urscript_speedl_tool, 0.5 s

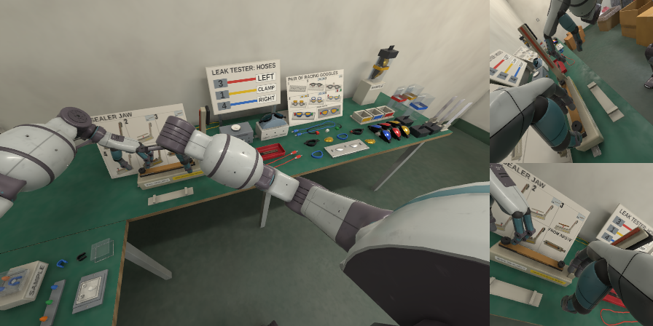R -221 519 478, -1 100 0, -14 0 99, 56, tips 21 20 153, 34 96 155, 9 96 155. L -462 569 505, -1 100 -1, -96 -1 -30, 52, tips 22 -22 153, 34 -94 155, 9 -95 154. Base. Camera 707, 0 74 67, 100 0 0

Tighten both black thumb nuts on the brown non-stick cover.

speedl(in_tool([0.000, 0.000, 0.000, 0.00, 0.00, 0.00]), a=5) # right
rq_move(137) # right
set_thumb([0.000, 0.000, 0.000]) # right
set_index([0.000, 0.000, 0.000]) # right
set_middle([0.000, 0.000, 0.000]) # right
speedl(in_tool([0.104, 0.009, -0.067, -0.01, 0.00, -0.69]), a=5) # left
rq_move(136) # left
set_thumb([0.000, 0.000, 0.000]) # left
set_index([0.000, 0.000, 0.000]) # left
set_middle([0.000, 0.000, 0.000]) # left
set_base([0.000, 0.000, 0.000])
